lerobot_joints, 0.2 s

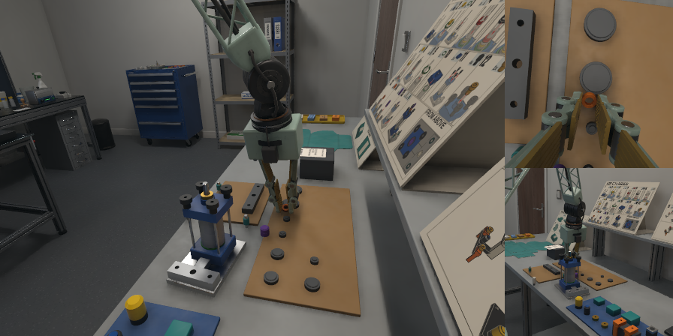R joints -17 46 102 15 23 116, 830 279 840, 14 15 -98, 92 -39 7, 21. Torso joints 99. Camera 707 -368 1248, 6 91 -42, 99 -9 -5
{"j1.pos": -17.0, "j2.pos": 45.9, "j3.pos": 101.9, "j4.pos": 14.9, "j5.pos": 22.6, "j6.pos": 116.4, "grip.pos": 12, "t1.pos": 98.5}

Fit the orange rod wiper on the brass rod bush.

{"j1.pos": -16.8, "j2.pos": 44.8, "j3.pos": 102.0, "j4.pos": 14.3, "j5.pos": 23.7, "j6.pos": 116.9, "grip.pos": 6, "t1.pos": 98.6}
